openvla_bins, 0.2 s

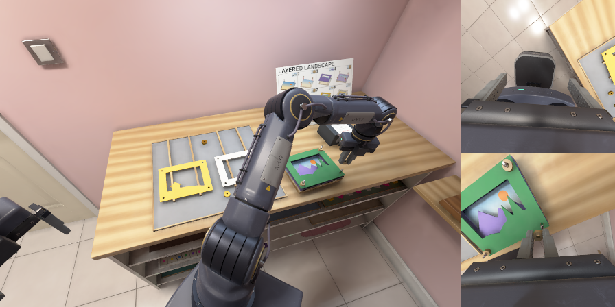R 429 26 756, -1 67 74, 100 8 -6, 16. L -362 191 366, 0 67 74, 43 -67 61, 110. Base. Head -64 48. Camera 691, 0 -67 -74

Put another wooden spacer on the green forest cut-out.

133 129 127 127 128 129 0 128 128 128 128 128 128 255 128 128 128 128 128
